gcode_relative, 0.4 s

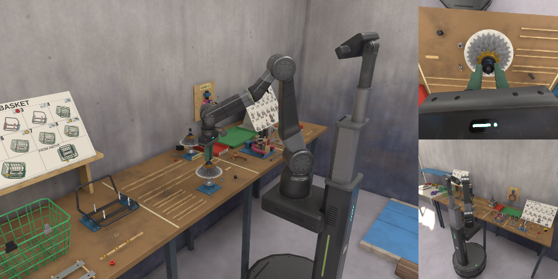R 400 241 173, 1 -2 -100, -15 99 -2, 23. Base. Camera -481 1251 812, 61 -70 -38, -76 -65 -1

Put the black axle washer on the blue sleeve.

G91 G1 X0.0 Y0.2 Z-7.7 A0.0 B0.0 C0.0 S12.9
